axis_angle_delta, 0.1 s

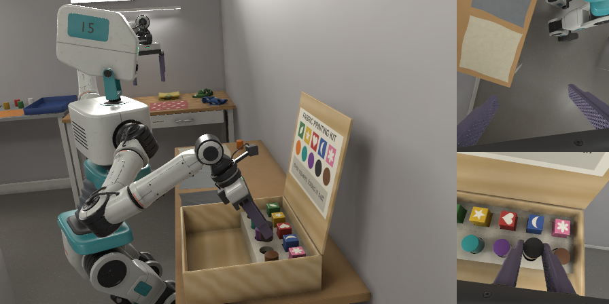R 198 -651 127, 44 -23 -87, -45 -89 1, 33. L 363 380 378, -1 0 -100, -100 0 1, 128. Base. Camera -351 -1337 642, 52 79 -33, 82 -56 -5

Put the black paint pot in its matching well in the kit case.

right position: -0.1 0.0 -1.9; rotation: -1.00 0.07 -0.02 0.1; gripper: 2.7
left position: 0.0 0.0 0.0
base: 0.0 0.0 0.0
